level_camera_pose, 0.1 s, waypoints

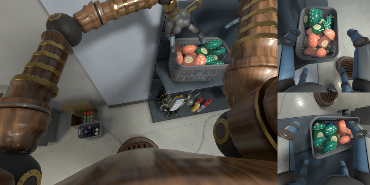R 622 464 616, -42 91 -2, -68 -30 66, 195, tips 0 -109 179, 109 0 179, 0 109 179, -104 1 181. L 268 450 590, 59 81 5, 62 -41 -67, 195, tips 0 110 179, 110 0 179, 0 -110 179, -105 2 181. Camera 1897, 0 88 47, 100 0 0
R655616404458591498432470566195t500500500i500500500m500500500r500500500 L567612398559581505562459433195t500500500i500500500m500500500r500500500

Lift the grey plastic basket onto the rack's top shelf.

R657613399458591497431471566195r495499498 L568609393558581504562459433195m500501501r496498498
